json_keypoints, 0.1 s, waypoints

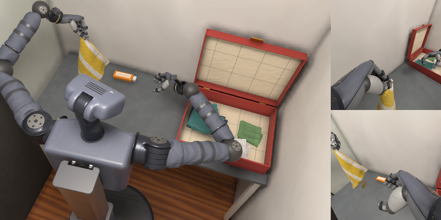R 497 -133 282, -12 76 -64, 99 16 0, 47, tips 15 16 124, 21 77 125, 4 77 125, -12 78 121, -28 80 109. L 588 233 424, -24 -52 -82, -87 48 -5, 0, tips 16 -38 125, 22 -49 125, 2 -47 125, -13 -47 121, -28 -49 109. Base. Camera -425 -290 1484, 55 6 -83, 20 -98 7
{"right": {"points": [511.6, -223.6, 358.5, 464.1, -138.0, 281.5, 529.8, -127.3, 281.7], "thumb": [14.7, 15.6, 124.1], "index": [20.9, 77.2, 125.0], "middle": [4.3, 77.3, 125.0], "ring": [-12.4, 78.4, 121.3], "little": [-27.9, 80.2, 109.2]}, "left": {"points": [616.7, 295.7, 522.2, 579.2, 238.1, 423.3, 596.7, 228.4, 424.3], "thumb": [16.4, -37.9, 125.2], "index": [21.5, -49.2, 125.3], "middle": [2.4, -46.5, 124.9], "ring": [-12.7, -47.2, 121.4], "little": [-27.9, -49.3, 109.3]}, "base": [0.0, 0.0, 0.000]}

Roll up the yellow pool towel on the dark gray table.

{"right": {"points": [511.3, -223.4, 359.1, 463.5, -138.1, 281.9, 529.4, -127.2, 282.0], "thumb": [14.8, 15.5, 124.1], "little": [-27.8, 80.4, 109.1]}, "left": {"points": [615.6, 290.6, 537.3, 575.3, 229.5, 441.7, 593.1, 220.2, 442.2], "thumb": [19.5, -72.8, 107.9], "index": [18.5, -29.1, 115.8], "middle": [5.5, -37.9, 119.9], "little": [-27.5, -49.8, 109.3]}}
